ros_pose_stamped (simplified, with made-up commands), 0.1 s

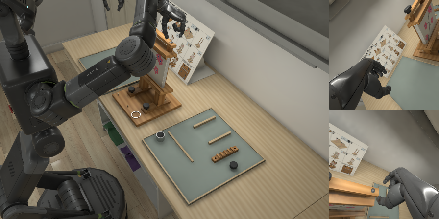R 555 -118 1254, -5 -4 -100, 96 -29 -4, 26, tips 14 18 124, 15 75 126, 6 44 74, -10 40 66, -22 39 60. L 497 344 1191, 0 0 -100, -87 50 0, 37, tips 15 -21 124, 21 -73 125, 4 -73 125, -12 -73 122, -27 -75 109. Base. Camera -40 -1010 1887, 37 61 -70, 85 -53 0
right_pose: {position: {x: 0.5549, y: -0.1181, z: 1.2539}, orientation: {x: 0.803, y: 0.595, z: -0.032, w: 0.001}}
right_gripper: {position: 0.0260}
right_thumb: {thumb_x: 0.0145, thumb_y: 0.0185, thumb_z: 0.1245}
right_index: {index_x: 0.0151, index_y: 0.0753, index_z: 0.1257}
right_middle: {middle_x: 0.0061, middle_y: 0.0438, middle_z: 0.0740}
right_ring: {ring_x: -0.0101, ring_y: 0.0402, ring_z: 0.0660}
right_little: {little_x: -0.0217, little_y: 0.0393, little_z: 0.0597}
left_pose: {position: {x: 0.4970, y: 0.3437, z: 1.1909}, orientation: {x: -0.499, y: 0.866, z: 0.001, w: 0.001}}
left_gripper: {position: 0.0368}
left_thumb: {thumb_x: 0.0150, thumb_y: -0.0211, thumb_z: 0.1243}
left_index: {index_x: 0.0210, index_y: -0.0729, index_z: 0.1254}
left_middle: {middle_x: 0.0037, middle_y: -0.0728, middle_z: 0.1254}
left_ring: {ring_x: -0.0120, ring_y: -0.0734, ring_z: 0.1218}
left_little: {little_x: -0.0272, little_y: -0.0752, little_z: 0.1095}
base: {forward: 0.0000, left: 0.0000, turn_left: 0.000}

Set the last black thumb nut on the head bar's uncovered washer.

right_pose: {position: {x: 0.5558, y: -0.1771, z: 1.2392}, orientation: {x: 0.811, y: 0.584, z: -0.025, w: 0.009}}
right_thumb: {thumb_x: 0.0145, thumb_y: 0.0186, thumb_z: 0.1245}
right_index: {index_x: 0.0157, index_y: 0.0748, index_z: 0.1258}
right_middle: {middle_x: 0.0065, middle_y: 0.0440, middle_z: 0.0735}
right_ring: {ring_x: -0.0102, ring_y: 0.0402, ring_z: 0.0658}
right_little: {little_x: -0.0216, little_y: 0.0395, little_z: 0.0594}
left_pose: {position: {x: 0.4972, y: 0.3439, z: 1.1906}, orientation: {x: -0.500, y: 0.866, z: 0.001, w: 0.001}}
left_gripper: {position: 0.0371}
left_thumb: {thumb_x: 0.0149, thumb_y: -0.0212, thumb_z: 0.1243}
left_index: {index_x: 0.0210, index_y: -0.0723, index_z: 0.1254}
left_ring: {ring_x: -0.0119, ring_y: -0.0738, ring_z: 0.1219}
left_little: {little_x: -0.0276, little_y: -0.0750, little_z: 0.1094}
base: {forward: -0.0002, left: 0.0001, turn_left: 0.000}
